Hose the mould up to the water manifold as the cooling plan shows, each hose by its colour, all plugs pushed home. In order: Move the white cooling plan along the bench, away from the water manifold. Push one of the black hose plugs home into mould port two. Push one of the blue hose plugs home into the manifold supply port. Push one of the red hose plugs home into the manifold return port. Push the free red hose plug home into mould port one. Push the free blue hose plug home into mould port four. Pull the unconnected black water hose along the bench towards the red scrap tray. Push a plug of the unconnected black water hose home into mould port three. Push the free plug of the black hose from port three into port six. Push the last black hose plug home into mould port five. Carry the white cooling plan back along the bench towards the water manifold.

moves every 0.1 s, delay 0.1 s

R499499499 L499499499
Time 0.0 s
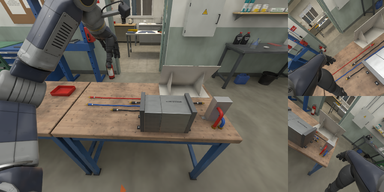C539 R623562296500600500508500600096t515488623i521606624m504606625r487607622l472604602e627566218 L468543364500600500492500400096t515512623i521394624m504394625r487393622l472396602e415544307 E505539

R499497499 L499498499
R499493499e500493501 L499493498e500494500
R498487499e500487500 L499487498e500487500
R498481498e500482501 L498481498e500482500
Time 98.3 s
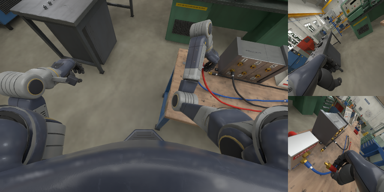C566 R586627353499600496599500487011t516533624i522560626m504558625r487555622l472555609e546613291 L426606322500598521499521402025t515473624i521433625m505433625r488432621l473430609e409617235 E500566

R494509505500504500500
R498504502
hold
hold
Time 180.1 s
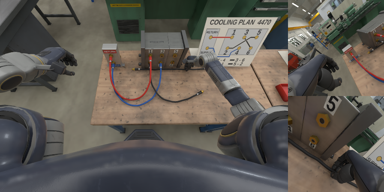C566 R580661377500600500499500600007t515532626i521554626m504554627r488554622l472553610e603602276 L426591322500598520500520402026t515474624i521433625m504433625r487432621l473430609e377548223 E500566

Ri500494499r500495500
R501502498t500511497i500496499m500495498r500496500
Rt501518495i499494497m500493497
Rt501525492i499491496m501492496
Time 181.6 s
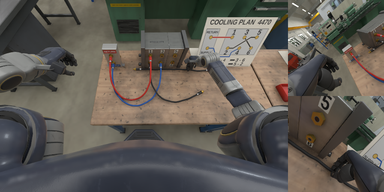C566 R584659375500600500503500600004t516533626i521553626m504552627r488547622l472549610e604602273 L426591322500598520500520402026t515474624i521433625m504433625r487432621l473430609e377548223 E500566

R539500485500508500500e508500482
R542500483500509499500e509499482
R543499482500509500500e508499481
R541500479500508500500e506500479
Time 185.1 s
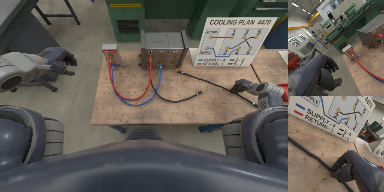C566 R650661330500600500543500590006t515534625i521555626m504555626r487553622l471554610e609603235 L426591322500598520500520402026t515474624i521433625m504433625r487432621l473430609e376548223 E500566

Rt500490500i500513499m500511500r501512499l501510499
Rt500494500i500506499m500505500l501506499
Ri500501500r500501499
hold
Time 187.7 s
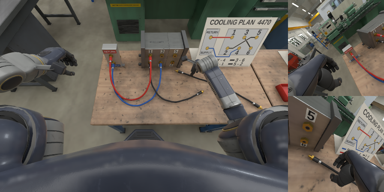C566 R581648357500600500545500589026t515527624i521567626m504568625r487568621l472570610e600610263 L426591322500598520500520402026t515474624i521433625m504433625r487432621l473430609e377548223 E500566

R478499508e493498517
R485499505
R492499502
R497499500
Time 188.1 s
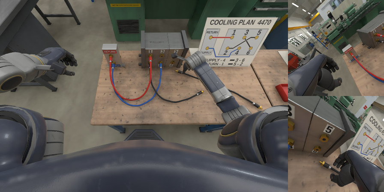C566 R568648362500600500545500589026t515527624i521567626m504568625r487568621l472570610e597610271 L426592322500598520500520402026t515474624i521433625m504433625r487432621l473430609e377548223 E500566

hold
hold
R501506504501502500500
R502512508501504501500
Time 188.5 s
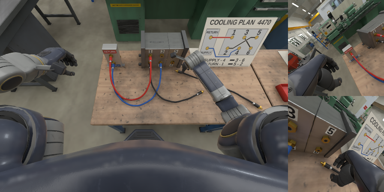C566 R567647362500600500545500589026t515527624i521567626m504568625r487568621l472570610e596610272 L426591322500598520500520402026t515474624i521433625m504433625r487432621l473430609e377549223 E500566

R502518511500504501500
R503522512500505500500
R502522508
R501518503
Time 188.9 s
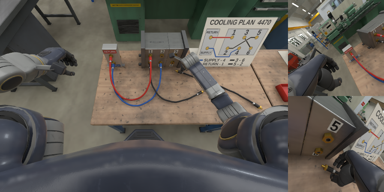C566 R568655367500600500551500586026t515527624i521567626m504568625r487568621l472570610e593610275 L426592322500598520500520402026t515474624i521433625m504433625r487432621l473430609e377549223 E500566

R500513500e499501500
R500509499
hold
hold
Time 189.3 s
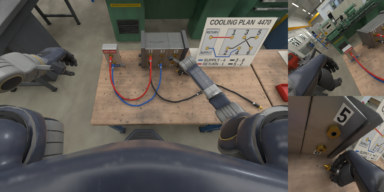C566 R568661369500600501552500586026t515526624i521567626m504568625r487568621l472570610e592611275 L426591322500598520500520402026t515474624i521433625m504433625r487432621l473430609e377548223 E500566

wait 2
R501501498t500504500i500495500m500496500r500497500l500496500
Rt500505500i500494500m500495500r500496500l500495500
Rt500505500i500493500m500495500r500496500l500494500
Rt500505500i500493500m500495500r500496500l500494500
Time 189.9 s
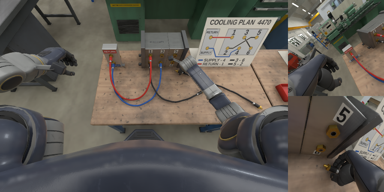C566 R569661368500600501552499586020t515529624i521564626m504564625r487565621l472567610e592611275 L426591322500598520500520402026t515474624i521433625m504433625r487432621l473430609e377548223 E500566

Rt500505500i500493499m500495500r500496500l500494500
R499501498t500501500i500496499m500499500r500495500l500493500
Rt501510497i500493498m500498499r500493500
Rt501520494i499487496m500494498r500492500l500496500
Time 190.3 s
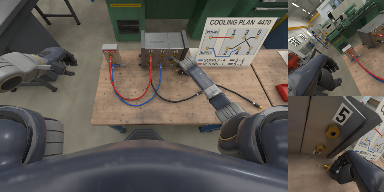C566 R569661369500600501552499586014t515531625i521560626m504561626r487561621l472559610e592611275 L426591322500598520500520402026t515474624i521433625m504433625r487432621l473430609e377548223 E500566

Rt502526490i499484494m500493497
hold
Ri499484494m501494497r501495498l501499500
hold
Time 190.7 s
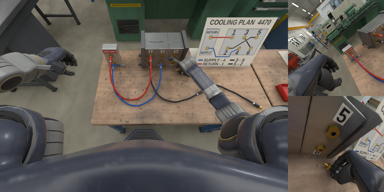C566 R569661368500600501552499586012t516533625i521560626m503559625r487556623l472555610e592611275 L426591322500598520500520402026t515474624i521433625m504433625r487432621l473430609e377548223 E500566

R500500499r501495498
R500493499
R500484498500501500500
R495474498500505500500
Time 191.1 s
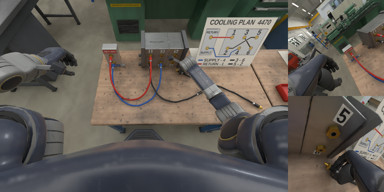C566 R568660368500600500552500586011t516533625i520560626m504558625r487555622l473554610e592611275 L426591322500598520500520402026t515474624i521433625m504433625r487432621l473430609e377548223 E500566

R488468498499509501500
R477466498498515501500e490488530
R469466497497522500500e481485539
R470467495497526500500e474485540
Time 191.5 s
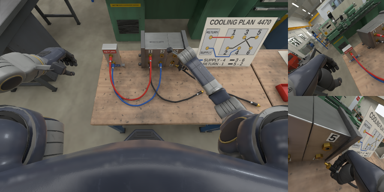C566 R565649368499600500560501580011t517533625i520560626m504558625r487555622l473554610e590608282 L426591322500598520500520402026t515474624i521433625m504433625r487432621l473430609e377548223 E500566

R475469493498528500500e472485536
R481475492498529499500
R483483492498528499500e473485527
R477489490499521500500e490467531
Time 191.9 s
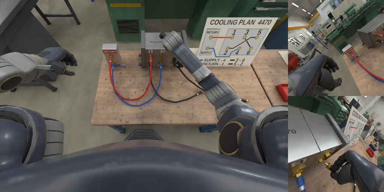C566 R552635365498600497589503546011t517533625i520560626m504558625r487555622l473554610e579602297 L426591321500598520500520402026t515474624i521433625m504433625r487432621l473430609e377548223 E500566

R472493488500515499500e502448535
R472494486499513498500e497445532
R472495484499511499500e489454525
R473496483499509500500e484465519
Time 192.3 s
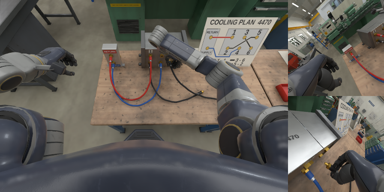C566 R541632361500600497598501522011t517533625i520560626m504558625r487555622l473554610e576585310 L426591321500598520500520402026t515474624i521433625m504433625r487432621l473430609e377548222 E500566

R480497486499507500500e485477512
R487497490499505500500e487485508
R494499495e493492504
R499500498
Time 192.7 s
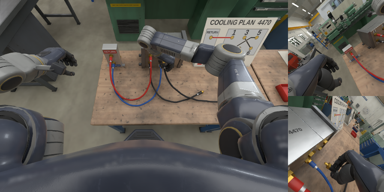C566 R532630355500600497599500511011t517533625i520560626m504558625r487555622l473554610e571574316 L426592321500598520500520402026t515474624i521433625m504433625r487432621l473430609e377548222 E500566

hold
hold
hold
hold
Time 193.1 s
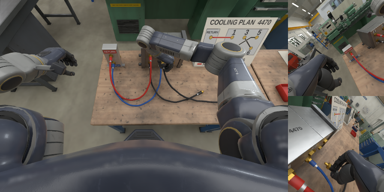C566 R531630355500600496599500510011t517533625i520560626m504558625r487555622l473554610e570573316 L426591321500598520500520402026t515474624i521433625m504433625r487432621l473430609e377548222 E500566

R500500503499501500500
R500501508e493494503
R500502512499502500500e490487505
R501502514e488486506
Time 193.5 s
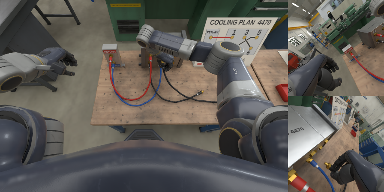C566 R531631356500600495600501510011t517533625i520560626m504558625r487555622l473554610e569572317 L426591321500598520500520402026t515474624i521433625m504433625r487432621l473430609e377548223 E500566

R500501514500502500500e487489505
R501500513e488493504
R501500510e492495502
R501500508500500500500
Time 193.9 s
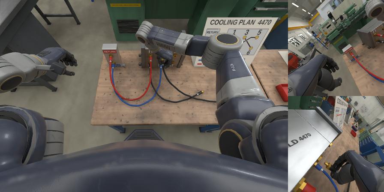C566 R531632363500600494600500507011t517533625i520560626m504558625r487555622l473554610e564567318 L426591321500598520500520402026t515474624i521433625m504433625r487432621l473430609e377548222 E500566

R501499507
R501499506
R501499505
R501499505
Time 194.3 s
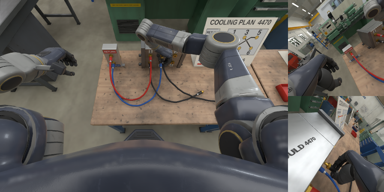C566 R531632367500600494600500507011t517533625i520560626m504558625r487555622l473554610e562566319 L426591321500598520500520402026t515474624i521433625m504433625r487432621l473430609e377548222 E500566

R501499505
R501499504
R501499503
hold
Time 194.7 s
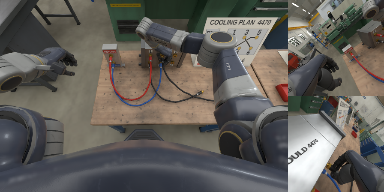C566 R531632369500600494600500507011t516533624i520560626m504558625r487555622l473554610e560566319 L426591321500598520500520402026t515474624i521433625m504433625r487432621l473430609e377548223 E500566

hold
R501499504
R500499506t502530487i500480492m500493497r501495498
R500499507501499500500t503532486i500479492
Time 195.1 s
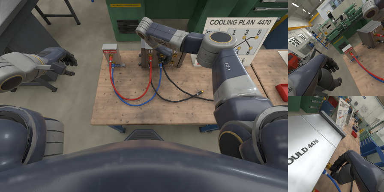C566 R531632370500600494600500507011t516533624i520560626m504558625r487555622l473554610e559566320 L426591322500598520500520402026t515474624i521433625m504433625r487432621l473430609e377548223 E500566

R500499507
R501499509t503532486m501492497
R501499510
R501498511
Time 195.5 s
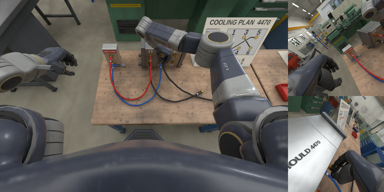C566 R530632372501600493600500507011t515533624i520561627m504558625r487555622l473554610e557566320 L426591322500598521500521402026t515474624i521433625m504433625r487432621l473430609e377548224 E500566

R500498512t504532486i500477491l500499500
R500499510
R500498509
hold
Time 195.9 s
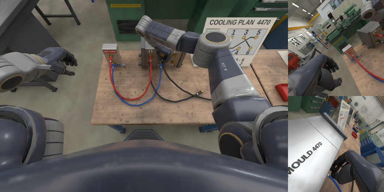C566 R530632373501600493600500507011t514533624i523560627m504558625r487555622l473553610e556566321 L426591322500598521500521402026t515474624i521433625m504433625r487432621l473430609e377548224 E500566

hold
hold
R501499506
R501499502
R501499498
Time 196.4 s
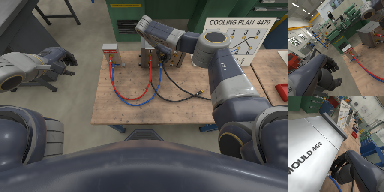C566 R530632373501600493600500507011t514533624i523560627m504559625r487555622l473553610e556566321 L426591322500598521500521402026t515474624i521433625m504433625r487432621l473430609e377548224 E500566

R501499495
R501499494
hold
hold
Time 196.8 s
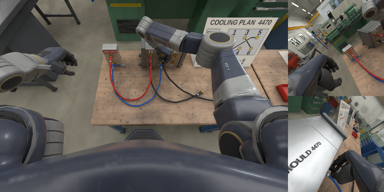C566 R531632371501600495600500507011t516533625i524560627m504558625r488555622l473553610e559566319 L426592322500598520500520402026t515474624i521433625m504433625r487432621l473430609e377548222 E500566

R501499496i496478491 L508500496
R501499497t501524491i496484494m500496498r500500499l499503500 L516503496499501500500
Rt500507497i498496497m499503499r500507500l499510500 L524506495498502500500
R501498497t499495499i499506498m499509500r500512500l500511500 L531508495498502500500
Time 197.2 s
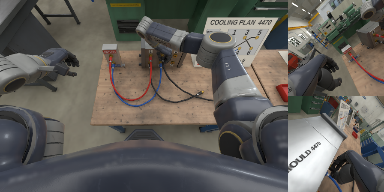C566 R531632371500600495600500508011t516533625i523560627m505558625r488555622l473554610e559566319 L429592321500598520500520402026t515474624i521433625m504433625r487432621l473430609e376549225 E500566

R501492495t499493500i499506499m500509501r500511500l500512500 L541510494497502500500e492496557
R502484495t498492500i499506499m500506501l500508500e505491500 L548513494496502501500e496495578
R504477492501498500500t499496501i499503500e511485501 L553515494496503501500e507497593
R507473489501494500500i499500500e519482500 L557516493496503500500e521501601
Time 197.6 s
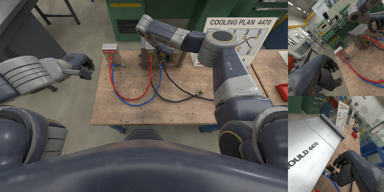C566 R531628370500600495600500508025t515527624i521567625m504567626r488567622l472568610e561565320 L445597319500599515497515401026t515474624i521433625m504433625r487432621l473430609e374548249 E500566

R514475483501487499500t500501500i500499500e530477497 L558516492495503500500e540504602
R522479476501481497500e538470493 L559515492495503501500e553507596
R527482470501477497500e543470488 L560515492496503501500e563510583
R528482468501475497500e546474482 L559515491496504501500e568513566
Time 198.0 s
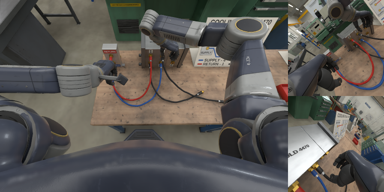C566 R536618363504600498597497526026t515526624i521567625m504568626r488568622l472570610e574554317 L469604316501600509492509401026t515474624i521433625m504433625r487432621l473430609e389549291 E500566

R528481468502474497500e546477477 L554514491496504501500e564513547
R527481468503474498500e546478471 L547513492497503500500e556512532
R526481469503474498500e546478465 L538511494497502500500e544510521
R526481469503474498500e548481457 L530508495498502500500e534508514
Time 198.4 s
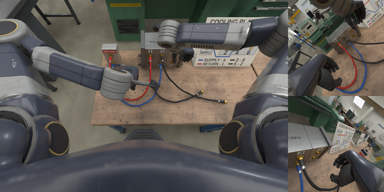C566 R548610350508600503580492560026t515526624i521567625m504568626r488568622l472570610e594543307 L492611313500600503488503401026t515474624i521433625m504433625r487432621l473430609e416554313 E500566

R526482468503474498500e551496448 L521506496e523506508
R526483468503474498500e554514436 L514504497499501500500e513504503
R527482470503475499500e548519424 L507501498
R527482471503476499500
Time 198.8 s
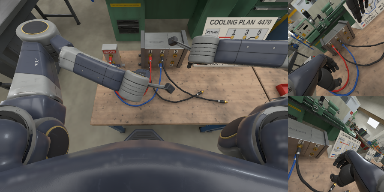C566 R558603339508599510554487583026t515526624i521567625m504568626r488568622l472570610e616541284 L502614311500600501486501401026t515474624i521433625m504433625r487432621l473430609e428557318 E500566

R525483472503477500500
R522485474503479500500
R518487478503482500500e498499414
R515489483503485500500e489497432
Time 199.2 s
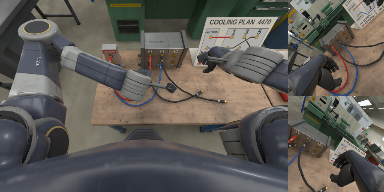C566 R569596327504598517522483596026t515526624i521567625m504568626r488568622l472570610e627543244 L503614311499600500486500401026t515474624i521433625m504433625r487432621l473430609e428557318 E500566

R511492489502490500500e490498453
R507495493501493500500e492498471
R503497496
R501498498 L499500499
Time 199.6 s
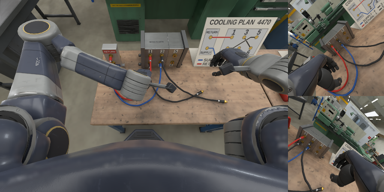C566 R575592321500598521501479598026t515526624i521567625m504568626r488568622l472570610e623542222 L503614312500600500485500401026t515474624i521433625m504433625r487432621l473430609e428557318 E500566

hold
hold
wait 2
R498500498
R497500498
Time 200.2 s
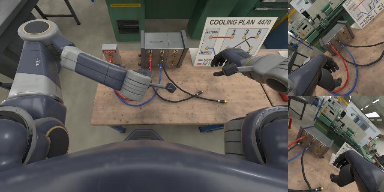C566 R576592321500598521501479598026t515526624i521567625m504568626r488568622l472570610e622542220 L503614312500600500485500401026t515474624i521433625m504433625r487432621l473430609e428557318 E500566

hold
hold
hold
B500499500
B500494500
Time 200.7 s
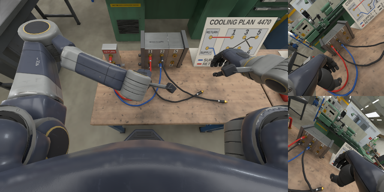C566 R575592320500598521501479598026t515526624i521567625m504568626r488568622l472570610e623542221 L503614312500600500485500401026t515474624i521433625m504433625r487432621l473430609e428557318 E500566

B500487500
B500480500
B500473501
B500467501
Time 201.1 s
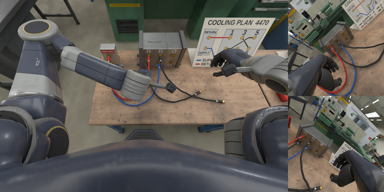C566 R576592320500598521501479598026t515526624i521567625m504568626r488568622l472570610e624542221 L503614312500600500485500401026t515474624i521433625m504433625r487432621l473430609e430557318 E500566

B500461501
B500455500
B500450501
B500446501
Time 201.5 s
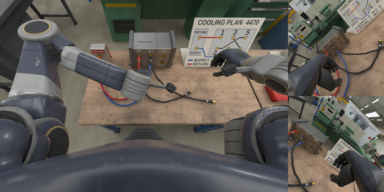C566 R576592320500598521501479598026t515526624i521567625m504568626r488568622l472570610e626542221 L503614312500600500485500401026t515474624i521433625m504433625r487432621l473430609e431557318 E500566

B500443501
B500440501
B501438501
B501436501
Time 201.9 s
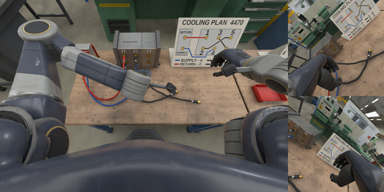C566 R575592320500598521501479598026t515526624i521567625m504568626r488568622l472570610e623542221 L503614312500600500485500401026t515474624i521433625m504433625r487432621l473430609e428557318 E500566

B500436501
B500437501
B500438501
B500439501
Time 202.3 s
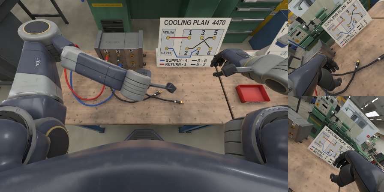C566 R575592320500598521501479598026t515526624i521567625m504568626r488568622l472570610e622542220 L503614312499600500485500401026t515474624i521433625m504433625r487432621l473430609e428557318 E500566

B500442501
B500446501
B500450501
B500455501
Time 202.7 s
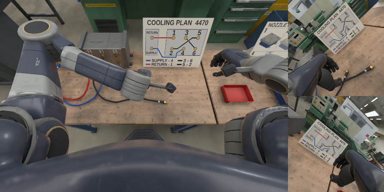C566 R575592320500598521501479598026t515526624i521567625m504568626r488568622l472570610e622542221 L502614312499600500485500401026t515474624i521433625m504433625r487432621l473430609e427557318 E500566

B500461501
B500466501
B500472500
B500479500
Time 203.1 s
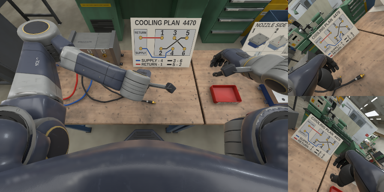C566 R575592320500598521501479598026t515526624i521567625m504568626r488568622l472570610e622542221 L502614312499600500485500401026t515474624i521433625m504433625r487432621l473430609e427557318 E500566

B500487500
B500494500
hold
hold
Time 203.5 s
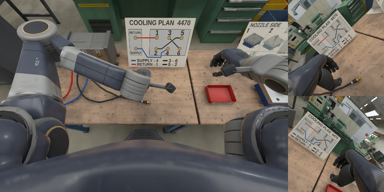C566 R575592320500598521501479598026t515526624i521567625m504568626r488568622l472570610e621542221 L502614312499600500485500401026t515474624i521433625m504433625r487432621l473430609e426557318 E500566

hold
hold
hold
hold
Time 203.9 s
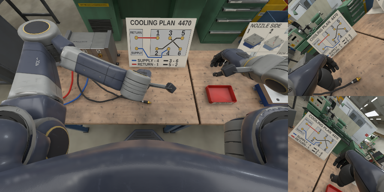C566 R575592320500598521501479598026t515526624i521567625m504568626r488568622l472570610e623542221 L503614312500600500485500401026t515474624i521433625m504433625r487432621l473430609e429557318 E500566

hold
hold
L497507499
L497516499
